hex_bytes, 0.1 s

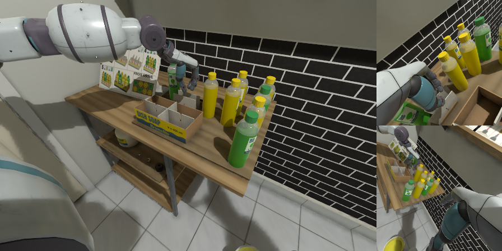R 377 107 115, 0 100 0, 1 0 100, 119, tips 21 -14 152, 30 130 154, 6 130 155. L -2 307 612, 4 100 4, -81 6 -58, 14, tips 21 -41 153, 30 -75 154, 6 -76 155. Base. Camera 450, 0 65 76, 100 0 0

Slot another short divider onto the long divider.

8008008008008008000008008008008008008008008008007F77748378007F26D9E27800800800800800800800800800800800800
